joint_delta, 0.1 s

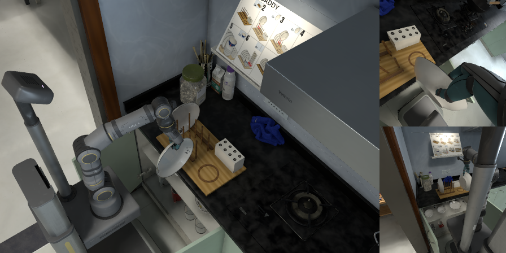R joints 10 -9 -4 85 -11 95 63, 367 -92 1086, -3 41 -91, 20 -89 -40, 0, tips 11 36 103, 14 46 104, 1 46 104. Torso joints 409. Base. Camera -147 -886 2323, 39 51 -77, 80 -60 0

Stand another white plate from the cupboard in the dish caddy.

R475523540402512506595500t502521489i503484492m502491495 B500500500
